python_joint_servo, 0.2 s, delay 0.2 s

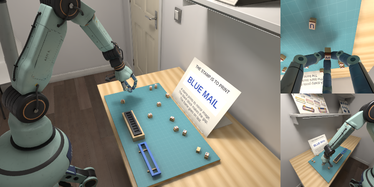R joints -31 23 117 -46 23 23, 433 211 90, 33 -4 -94, 64 74 20, 10, tips 0 -14 146, 12 9 147, -8 5 144. Torso joints 252. Base. Camera 169 -698 755, 26 76 -60, 94 -35 -3
arm.servo_j([-0.536, 0.397, 2.045, -0.804, 0.393, 0.410])
arm.gripper.move(0.010)
arm.move_thumb(0.000, -0.014, 0.146)
arm.move_index(0.012, 0.009, 0.147)
arm.move_middle(-0.008, 0.005, 0.144)
torso.move(0.252)
base.move(0.000, 0.000, 0.000)

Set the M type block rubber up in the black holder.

arm.servo_j([-0.398, 0.307, 2.154, -0.375, 0.240, 0.390])
arm.gripper.move(0.000)
arm.move_thumb(0.000, -0.011, 0.145)
arm.move_index(0.009, 0.003, 0.144)
arm.move_middle(-0.009, 0.005, 0.144)
